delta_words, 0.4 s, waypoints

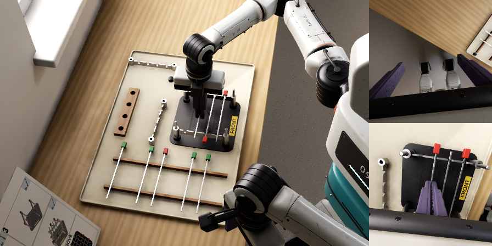R -2 1217 940, 0 100 0, 98 0 -20, 3. L 86 997 420, 0 100 0, -44 0 90, 128. Camera 1260, -3 80 60, 100 4 0

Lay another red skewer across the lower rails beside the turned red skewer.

R right 0 tipaway 0 open 17 L right 1
